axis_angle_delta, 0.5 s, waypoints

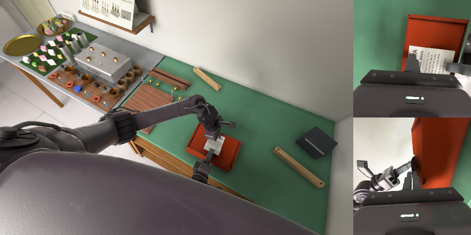R 402 -39 94, 99 -11 -9, -9 1 -100, 2. L 497 -52 91, 13 -39 -91, -99 4 -16, 0. Base. Camera 116 25 827, 47 18 -86, 36 -93 0

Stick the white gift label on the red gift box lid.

right position: -0.8 0.2 0.2; rotation: -0.15 -0.97 0.17 0.3; gripper: 1.3
left position: 0.4 0.0 -0.3; rotation: -0.12 -0.89 0.44 0.9; gripper: 0.1
base: 0.0 0.0 0.0
